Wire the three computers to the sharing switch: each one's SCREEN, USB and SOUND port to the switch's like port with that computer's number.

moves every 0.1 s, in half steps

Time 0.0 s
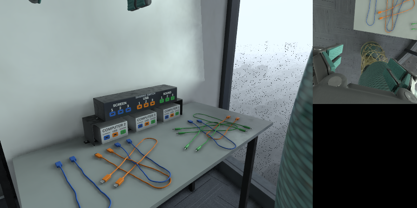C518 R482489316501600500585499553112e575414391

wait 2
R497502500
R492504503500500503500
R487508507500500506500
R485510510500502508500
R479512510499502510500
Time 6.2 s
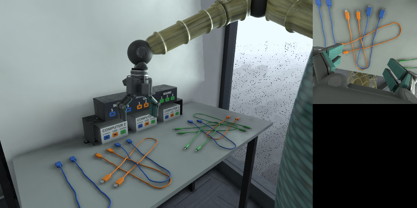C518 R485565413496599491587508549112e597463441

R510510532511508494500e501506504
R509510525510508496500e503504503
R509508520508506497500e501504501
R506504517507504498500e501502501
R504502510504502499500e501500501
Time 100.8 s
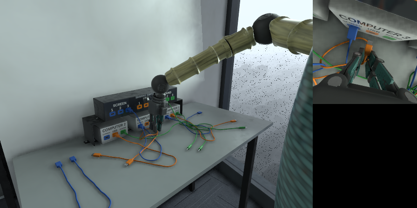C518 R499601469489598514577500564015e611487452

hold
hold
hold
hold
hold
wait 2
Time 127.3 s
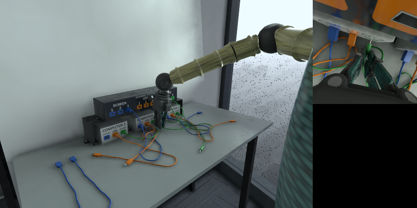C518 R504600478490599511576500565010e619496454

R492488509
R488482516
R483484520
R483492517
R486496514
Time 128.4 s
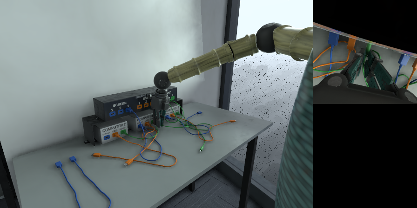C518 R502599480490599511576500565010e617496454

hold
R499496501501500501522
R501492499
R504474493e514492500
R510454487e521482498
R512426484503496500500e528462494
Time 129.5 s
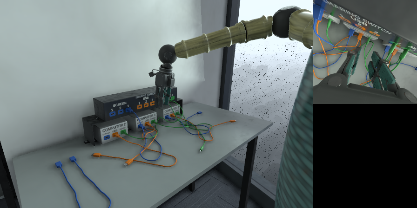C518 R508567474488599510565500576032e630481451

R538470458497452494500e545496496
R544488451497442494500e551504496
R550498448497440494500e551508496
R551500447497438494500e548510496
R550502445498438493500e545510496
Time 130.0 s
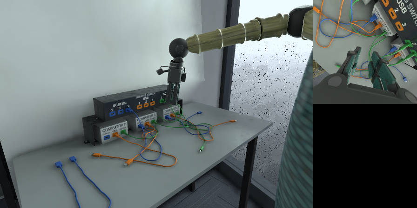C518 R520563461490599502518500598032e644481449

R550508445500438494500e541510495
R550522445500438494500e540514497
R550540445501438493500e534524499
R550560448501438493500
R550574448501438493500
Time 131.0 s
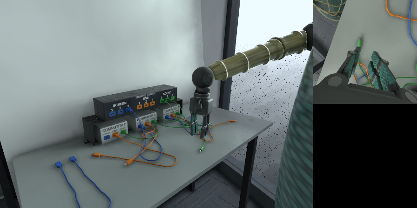C518 R547592433500600499417500556032e660495449

R519536477501476499500
R510518490500486500500
R503504497
hold
hold
hold
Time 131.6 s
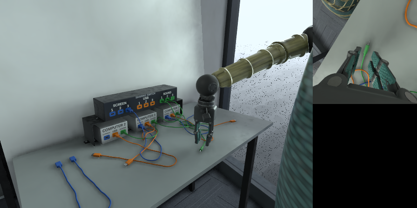C518 R550597430500600500411500546032e661497449

R501516499500502500493
R503532500
R501534499e492520503
R500528500e494518503
R500516500
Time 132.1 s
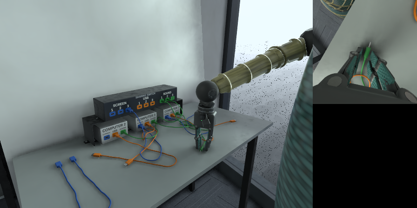C518 R550604430500600500412500547025e660500450

hold
hold
hold
hold
R500506500501500501475
hold
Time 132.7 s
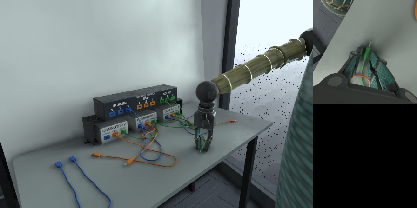C518 R550604430500600500412500547025e659500450

hold
hold
hold
hold
R500492500
R500472500
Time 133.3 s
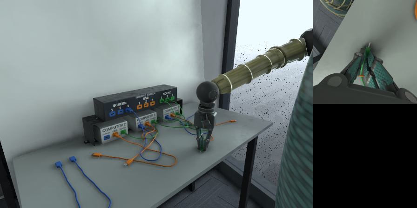C518 R550603430500600500412500547009e660500449

R497442503500504500500e510476493
R497416509499510499500e515468490
R495398517499516499500e520460488
R493388524500522500500e517454486
R492392534500528500500e514454486
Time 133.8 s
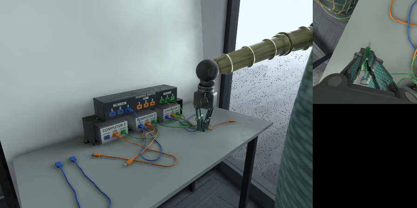C518 R549580434500600500418500557009e665490446

R491404544499536499500e508462489
R488426553499546499500e498470493
R487452562500554500500e491480497
R486474570500556500500e487488502
R484490571500558500500e483490503
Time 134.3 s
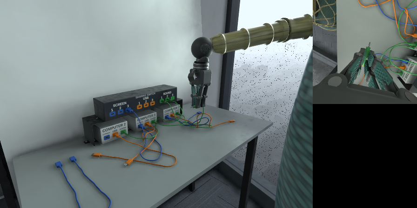C518 R546562449500600499451501587009e665483445

R484500571501560499500e480498506
R486504570503558500500
R486504570501558501500
R486500570501560501500
R484498571500560500500e470498508
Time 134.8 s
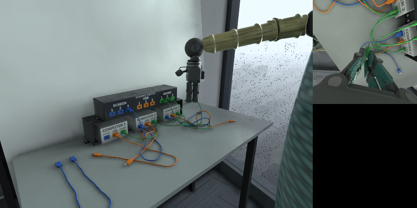C518 R542563469500600499506501600009e658482446

R484500571500558500500e470500508
R486502570503558500500e470500508
R487500568503558500500e469498506
R485502564501554501500e469500506
R485510558500548500500e472504506
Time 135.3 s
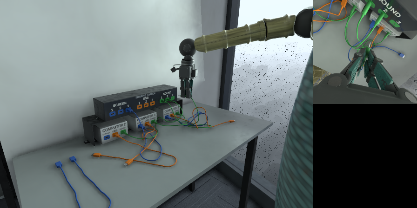C518 R539563488500600500558500582009e649482448

R489522548500540500500
R491536536501530501500
R489538528503518500500
R483530526501510499500
R483516520500504500500
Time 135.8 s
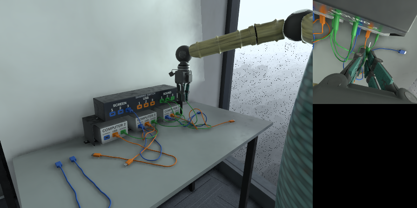C518 R535571499501600500576500565009e641485451

R492506509
hold
hold
R499500499
hold
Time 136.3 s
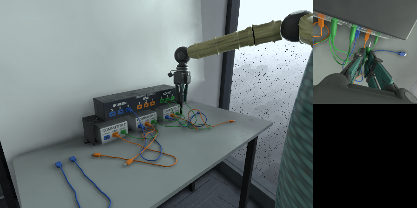C518 R534572500500600500577500564009e640485451

hold
hold
hold
hold
hold
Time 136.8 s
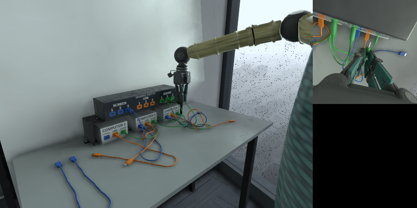C518 R534572500500600500577500564009e640485451

R490498507500498500500e492508503
R480496514e479510505
R480498517
R485498513
R490498510
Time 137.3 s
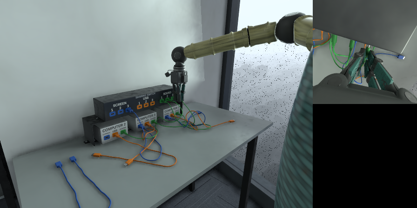C518 R531572504501600499576500565009e635487452

R493500507
R494498506
hold
hold
hold
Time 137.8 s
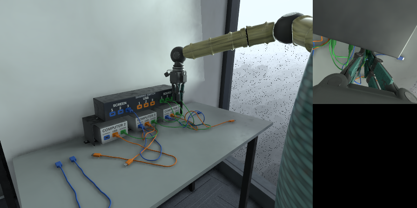C518 R530572505501600499576500565009e634487452

R493500507
R487502513
R485502516
R483502517
R487500513
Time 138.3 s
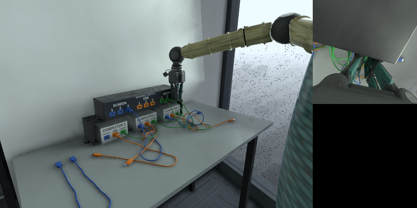C518 R528572507501600498576500565009e631487452

hold
R494500509
R496500504
R494500503
R497500503
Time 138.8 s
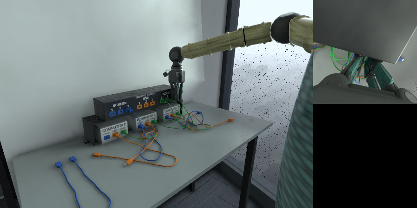C518 R528572507501600499576500565009e631487452

R496500501503498503500
hold
hold
R497500500501500501523
R499496499e508504500
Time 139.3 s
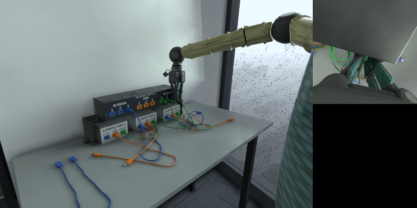C518 R528572507501600500576500565012e631487452

R506480491e516496498
R511462486e521484495
R507456479501496501500
R498464470500490500500
R482478458499480499500
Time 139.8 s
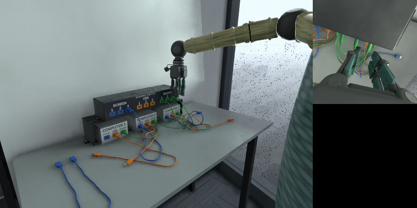C518 R530564502500600500573500568033e636483451

R469492443500468500500e493492499
R455498420500456500500e486496500
R445498402501446499500e477496500
R439498394501440499500e469494501
R439500391500440500500e466494501
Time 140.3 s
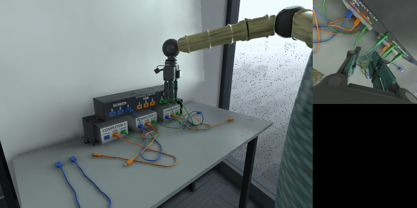C518 R517563480501600501537499593033e631481451

R439500391500438500500e460498501
R440500389499438499500e453498499
R437500389499440499500e446496498
R437500389499440501500e442496497
R439500388499438501500e438498495
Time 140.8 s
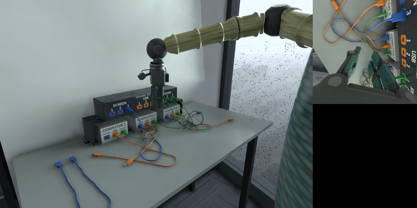C518 R500563450500600501480499598033e618479450

R440502389500438500500e433502494
R439508394500440500500e429506493
R442520399500444500500e429512493
R452544415499454501500e433524494
R462568433499464501500e442534497
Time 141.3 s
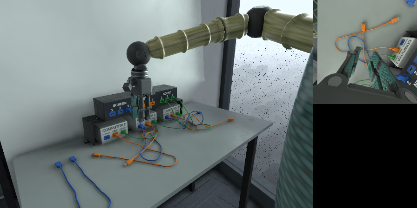C518 R484568422500600501432499573033e598482448

R474582452500472500500e450544499
R480584466500480500500e462550502
R484584471499484501500e466548501
R485582472499486501500e466542498
R487566476500488500500e472536498
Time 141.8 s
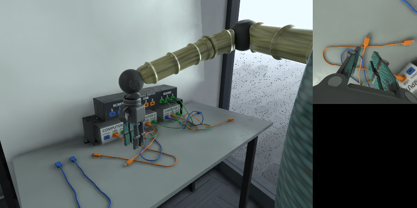C518 R479591412500600500418500558033e586494448

R490546482500490500500e482528499
R497524492
hold
R500500500
hold
hold
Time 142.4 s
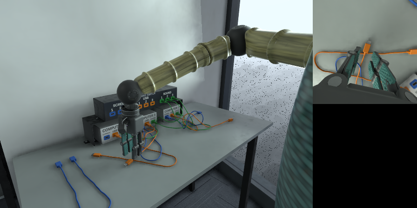C518 R477598409500600500416500554033e583498448

hold
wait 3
R501500501
hold
hold
hold
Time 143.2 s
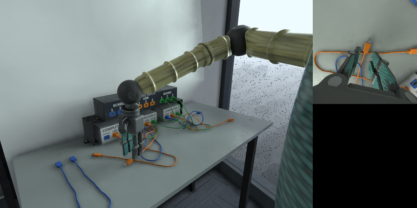C518 R477598410500600500416500554033e583498448

R488502480500500500494
R478506462500502500500
R472510454e459506485
R472512454500504500500e459512485
R481518468e474516492
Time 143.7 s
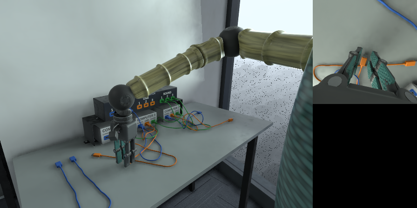C518 R471600400500600500417500556027e575499445

R491524486
R504520507
R513510518
R517502522
R519500527e530502512
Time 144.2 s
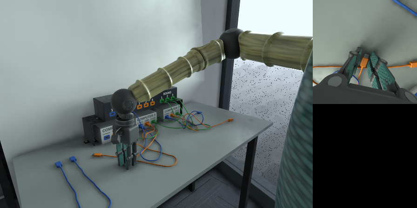C518 R474604403500600500417500556027e576501445

R517500528e530504512
R516500527
R515502522
R512506517
R509506511
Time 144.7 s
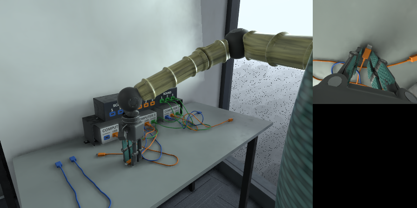C518 R477604408500600500417500556027e582501448

hold
hold
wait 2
R500506503501500501474
hold
hold
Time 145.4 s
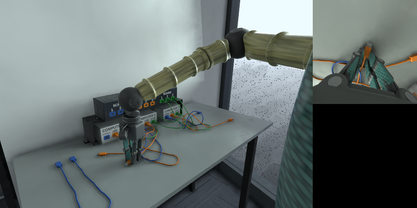C518 R478604409500600501417500556015e582501448

hold
R500492500
R500472500e511490503
R502442507499504501500e521476504
R509414517499514499500e528454502
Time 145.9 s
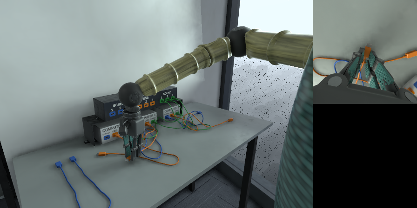C518 R478598410499600500418499557015e585498448

R513396527499524499500e535440501
R516386535500530500500e542438499
R518390542500534500500e545442499
R522404549499540499500e545452499
R525428558499546499500e545460499
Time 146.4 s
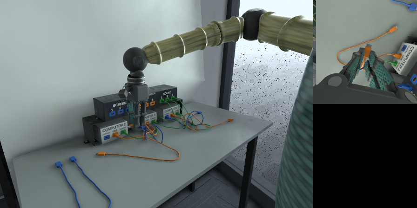C518 R483569420499600500439499579015e597482448

R531460566499554499500e545474502
R532482573500558500500e544486504
R532494576500560500500e543492505
R532498576500560500500e540496505
R534500574500560500500e535496504
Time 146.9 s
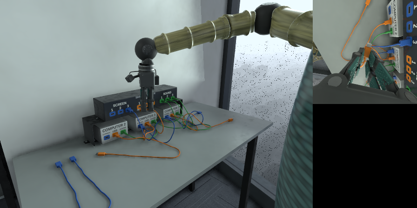C518 R492563440499600500489500599015e609478449

R534500574500562500500e534496502
R534500574500560500500e531498502
R532500576500560500500e530498501
R534500574500560500500e527498501
R532502570500558500500e524500501
